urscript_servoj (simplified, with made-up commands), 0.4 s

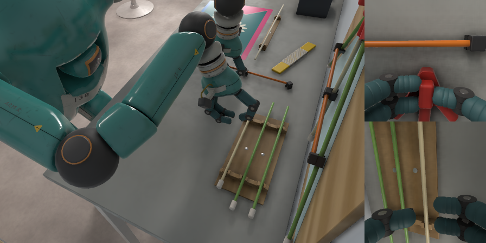R joints 108 30 -59 95 55 -100 -100, 569 40 59, 41 0 -91, -91 0 -41, 17, tips 0 -18 129, 12 16 130, -12 16 130. L joints 91 76 -54 119 -93 93 57, 463 229 14, -1 1 -100, 99 -12 -1, 8, tips 0 14 129, 12 -12 130, -12 -12 130. Torso joints 306. Base. Camera 675 -354 535, -36 54 -76, 88 47 -9
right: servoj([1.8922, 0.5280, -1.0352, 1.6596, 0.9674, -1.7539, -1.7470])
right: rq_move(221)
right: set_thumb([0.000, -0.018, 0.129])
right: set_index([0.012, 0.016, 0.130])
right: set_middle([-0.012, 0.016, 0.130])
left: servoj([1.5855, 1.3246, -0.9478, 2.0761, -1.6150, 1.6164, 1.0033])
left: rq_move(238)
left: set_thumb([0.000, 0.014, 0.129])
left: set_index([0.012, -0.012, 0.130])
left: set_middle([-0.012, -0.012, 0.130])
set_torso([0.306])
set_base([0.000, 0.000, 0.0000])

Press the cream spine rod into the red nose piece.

right: servoj([1.8420, 0.5201, -1.0752, 1.5893, 0.9128, -1.6596, -1.7974])
right: rq_move(220)
left: servoj([1.5847, 1.3243, -0.9486, 2.0768, -1.6169, 1.6151, 1.0038])
left: rq_move(255)
left: set_thumb([0.000, -0.006, 0.115])
left: set_index([0.012, 0.005, 0.120])
left: set_middle([-0.012, 0.005, 0.120])
set_base([0.000, 0.000, -0.0002])
